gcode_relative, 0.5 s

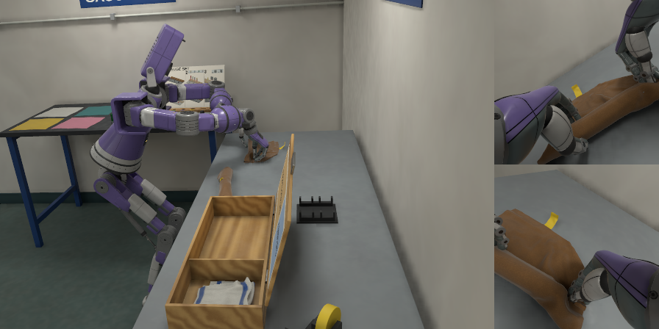R 592 -107 879, -32 11 -94, 95 12 -30, 0, tips 13 42 126, 22 49 125, 4 50 127, -12 47 122. L 555 57 888, 21 -3 -98, -97 -9 -21, 33, tips 15 -21 125, 21 -69 125, 4 -69 126, -12 -68 122. Base. Camera 794 -2087 1628, -12 92 -37, 99 10 -6

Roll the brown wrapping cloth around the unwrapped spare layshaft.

T2 G91 G1 X7.6 Y0.4 Z-0.2 A-1.5 B17.6 C-1.1 S17.4
T2 M100 (thumb) 0.4 -9.0 -1.3
T2 M100 (index) 0.1 4.0 -0.6
T2 M100 (middle) 0.1 1.2 0.1
